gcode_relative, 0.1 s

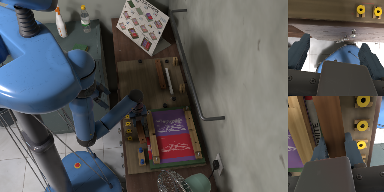R 348 -256 75, -2 -7 -100, -84 54 -2, 33. L 320 -24 107, 40 -40 -82, -71 -70 -1, 94. Base. Camera -343 -992 1547, 45 45 -77, 71 -71 0

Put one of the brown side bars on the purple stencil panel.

T1 G91 G1 X3.4 Y-16.3 Z2.3 A0.1 B-0.1 C5.3 S25.4
